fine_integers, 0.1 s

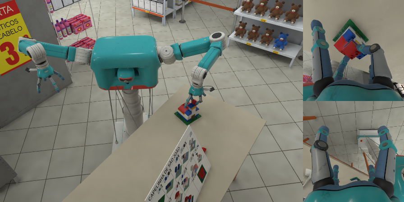R 327 -393 326, 0 0 -100, -70 71 0, 126, tips 0 -73 123, 72 0 123, 0 72 123, -72 0 123. L 320 424 150, -1 -1 -100, 83 56 -1, 25, tips 0 18 122, 84 0 118, 0 -20 122, -76 0 122. Base. Camera 1314 167 1137, -71 -1 -70, 2 100 -3
32684,-39325,32634,11945,-29055,-79,12610,0,-7258,12321,7240,0,12327,0,7240,12327,-7240,0,12327,32047,42355,14982,-14652,-27731,155,2481,0,1803,12217,8390,0,11827,0,-2018,12236,-7552,0,12182,0,0,0

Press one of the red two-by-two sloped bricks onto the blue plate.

32681,-39320,32642,11946,-29055,-80,12610,0,-7253,12323,7235,0,12329,0,7235,12329,-7235,0,12329,32010,42304,14562,-14646,-27719,159,1022,0,-671,10638,8476,0,11801,0,1667,9645,-7516,0,12198,23,0,-1
